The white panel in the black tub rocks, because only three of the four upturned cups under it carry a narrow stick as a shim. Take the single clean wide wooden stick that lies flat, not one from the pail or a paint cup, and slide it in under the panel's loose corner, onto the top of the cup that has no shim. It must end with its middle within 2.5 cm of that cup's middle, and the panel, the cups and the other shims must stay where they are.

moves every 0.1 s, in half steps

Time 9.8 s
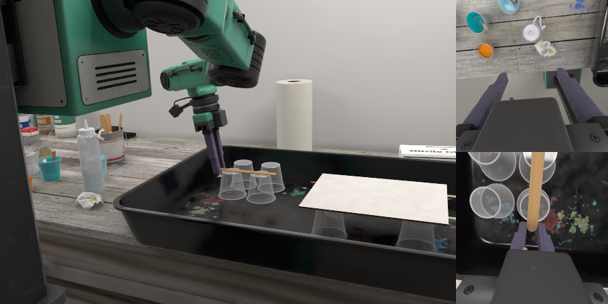C515 R495583517516598493458500409016e506511450 L406522522500600500591500458080e350458472

R501490498
R500480496
R498468490
R497464488
R498478490
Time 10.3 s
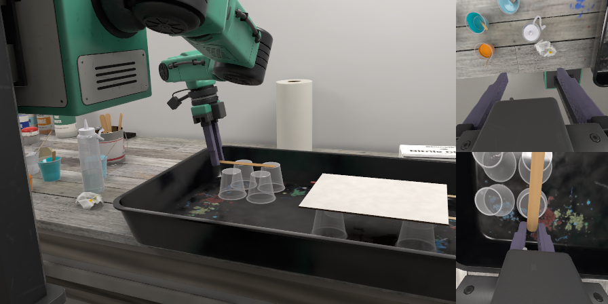C515 R495577516516598493458500409016e509510449 L406522522500600500591500458080e350458472

hold
hold
hold
R502498496
R505498489
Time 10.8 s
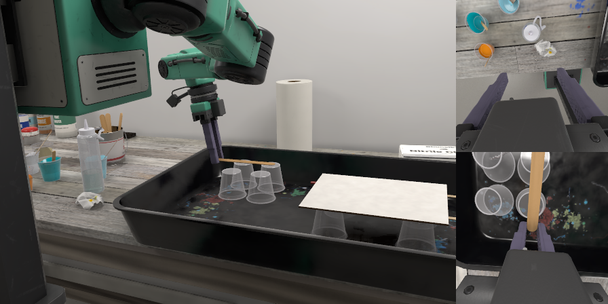C515 R495576515516598492458500409016e509510449 L406523522500600500591500458080e350458472

R514496469500502500500
R524494445500506500500
R538494420499508502500
R545498404499508502500
R545498398499508502500e574506421
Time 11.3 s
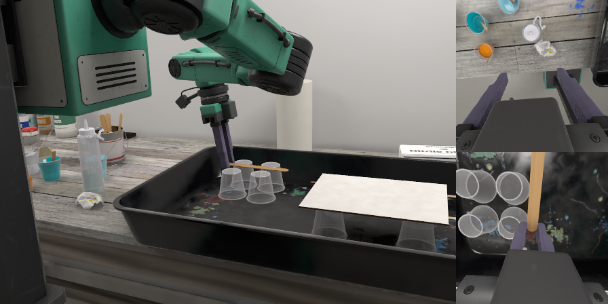C515 R502575500515599493454501411016e525514436 L406522522500600500591500458080e350458472

R545500398497508501500e566498420
R545502398497510501500e557494416
R545502399498510499500
R545504399498508499500
R547508400497508501500
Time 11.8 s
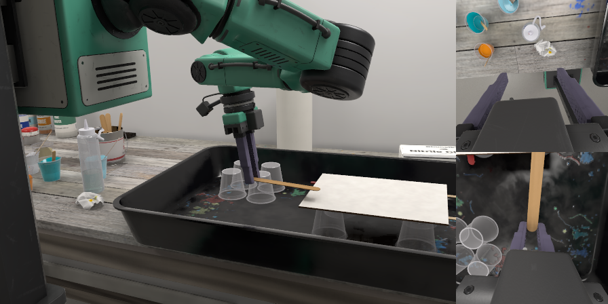C515 R514576473514599492447501415016e541512411 L406522522500600500591500458080e351458472

R548512401497510501500
R546516407498510499500
R539518428500506500500
R528518451499504502500
R516522479501502503500
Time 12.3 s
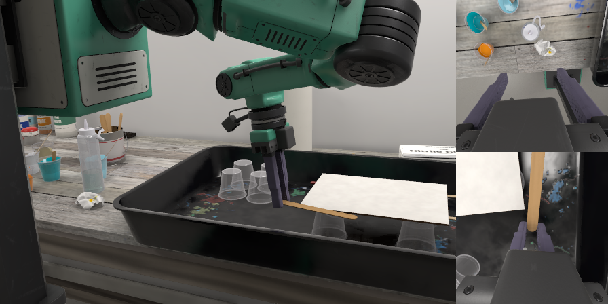C515 R525580452513599491441500419016e545504390 L406522522500600500591500458080e351458472

R505522498503502503500
R499512502
R498504499
hold
hold
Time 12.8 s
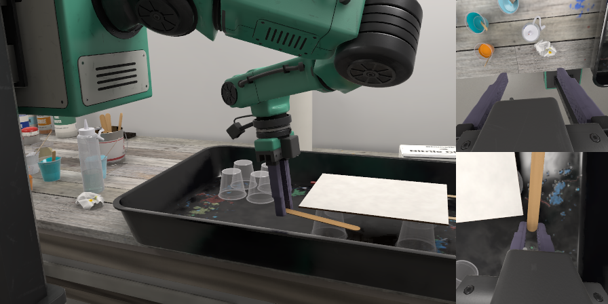C515 R526584451511599492440500420016e545504389 L406522522500600500591500458080e351458472

hold
hold
hold
R499496497
hold
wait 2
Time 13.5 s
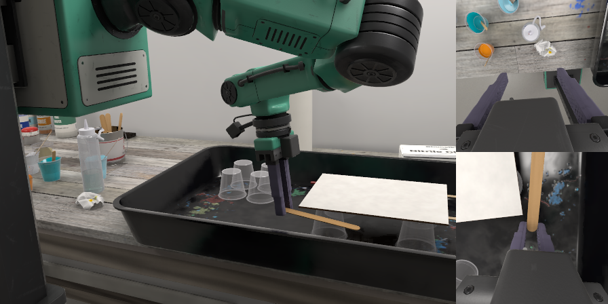C515 R526583451511599492440500420016e545504389 L406522522500600500591500458080e351458472

R505500504
R510500511
R511500516
R508500517
R504496511
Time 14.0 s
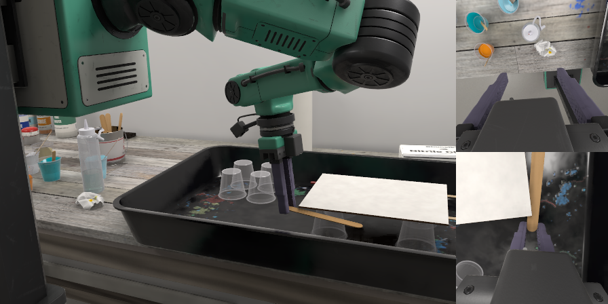C515 R528584454511599492440500420016e545505391 L406522522500600500591500458080e351458472

R504492506
R501488503
R500486500500498500500
R500490496500490500500
R499494493500482500500
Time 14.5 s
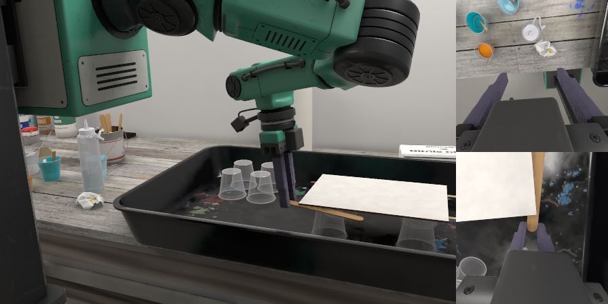C515 R529581455511599492443500418016e545504391 L406522522500600500591500458080e351458472

R497498492500474500500
R497500492500468500500
R500500491500464500500
R500498491500464500500
R500498491500464500500
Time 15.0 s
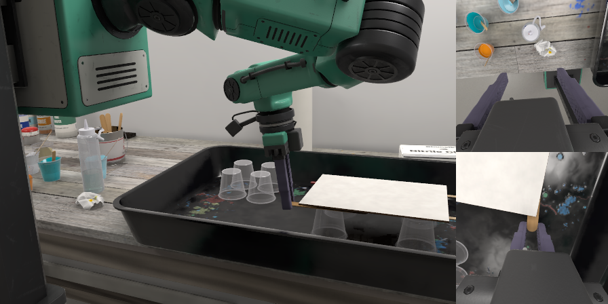C515 R528581454513599496470500405016e546502388 L406522522500600500591500458080e351458472

R500498489500464500500
R500498489500464500500
R501498492500466500500
R501498494500472500500
R501500494500478500500
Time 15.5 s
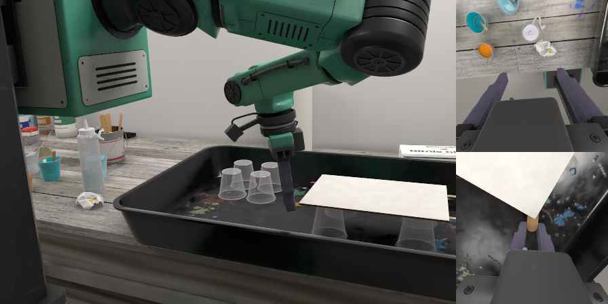C515 R529581452514599500500500400016e546500385 L406522522500600500591500458080e351458472

R500504496500488496500
R501508498501496494500
R500506500
R498502499501500498500
hold
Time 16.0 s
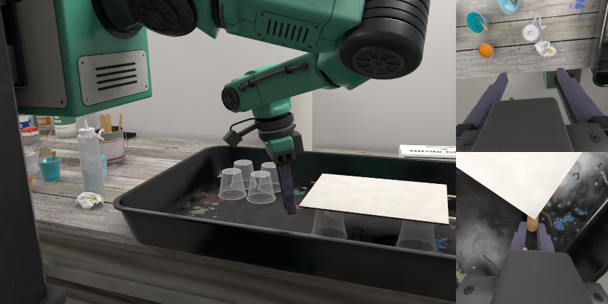C515 R529583451517599501508500400016e545501385 L406522522500600500591500458080e351458472

hold
hold
hold
R501498498500502500516
hold
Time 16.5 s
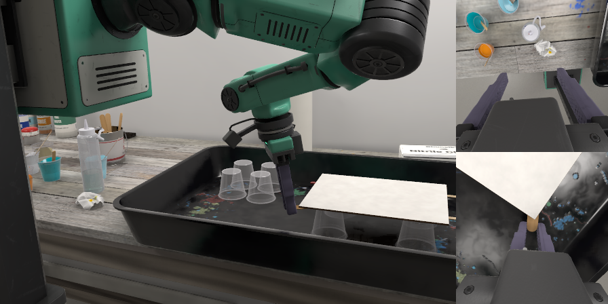C515 R529583451517599501507500400016e545501385 L406522522500600500591500458080e351458472

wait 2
R499500497
hold
R496496498
R490488498
R484474497
